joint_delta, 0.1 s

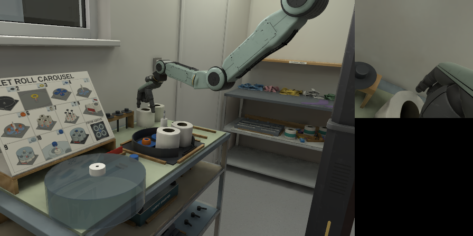R joints 10 40 59 -1 -62 2, 826 -113 984, 0 0 -100, 98 -20 0, 76, tips 19 -8 149, 19 120 150, 8 52 89, -14 48 80. Torso joints 773. Base. Camera -119 988 1342, 53 -80 -27, -82 -56 5

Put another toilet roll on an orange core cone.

R500498477500526501499t500500500i500500500m500500500r500500500 B500500500
